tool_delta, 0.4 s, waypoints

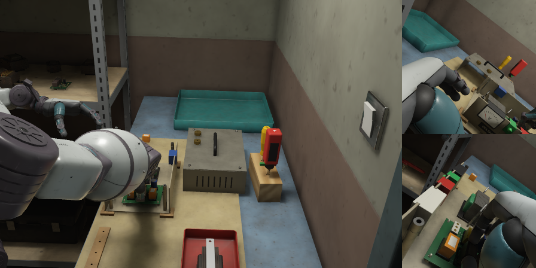R -153 696 988, 1 99 16, 2 -16 99, 10, tips 24 35 134, 27 78 135, 9 54 85. L -394 612 1231, 56 39 -73, -80 0 -60, 105, tips 21 5 153, 30 -121 155, 6 -121 154. Base. Camera 1549, 1 45 89, 100 -3 0

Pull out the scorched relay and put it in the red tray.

R500503478500500500490t502517493i503484492m500500495 L500500500t500500501m499500500 B500500500
